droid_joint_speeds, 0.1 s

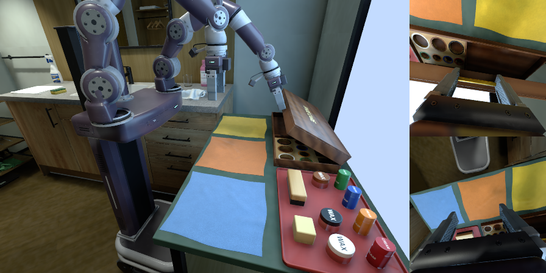R joints -35 9 12 105 0 54 35, 349 14 257, 0 0 -100, 0 100 0, 94. L joints 6 29 18 88 3 22 -5, 573 244 162, 38 2 -93, -6 100 0, 80. Torso joints 696. Base. Camera 543 -640 431, -31 83 -45, 94 33 -4

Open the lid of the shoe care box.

[-0.01, 0.00, 0.00, 0.00, 0.00, 0.00, 0.01, 0.00, 0.01, -0.03, -0.08, -0.12, 0.07, 0.00, -0.07, 0.20, 0.000, 0.000, 0.000, 0.00]
